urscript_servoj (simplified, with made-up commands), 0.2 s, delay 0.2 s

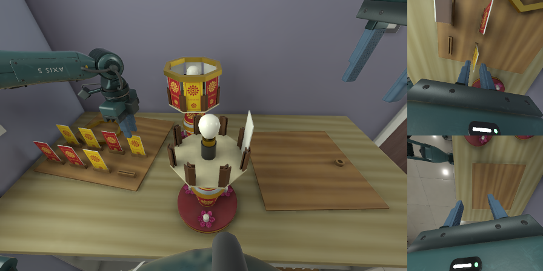R joints 151 42 -122 100 -46 97 116, 382 -211 372, 0 0 -100, 93 37 0, 56. L joints 111 48 -117 89 -76 79 -59, 508 287 129, 0 0 -100, 100 -9 0, 22. Torso joints 346. Base. Head 6 41. Camera 113 9 482, 75 8 -66, 11 -99 0
right: servoj([2.6422, 0.7335, -2.1229, 1.7518, -0.8053, 1.6938, 2.0332])
right: rq_move(125)
left: servoj([1.9334, 0.8386, -2.0503, 1.5595, -1.3250, 1.3739, -1.0232])
left: rq_move(204)
set_torso([0.346])
set_base([0.000, 0.000, 0.0000])
set_head([0.1103, 0.7215])

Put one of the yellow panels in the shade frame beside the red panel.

left: servoj([1.8764, 0.8338, -2.0652, 1.5655, -1.3668, 1.3162, -1.0066])
set_base([0.000, 0.000, 0.0002])
set_head([0.1089, 0.7215])
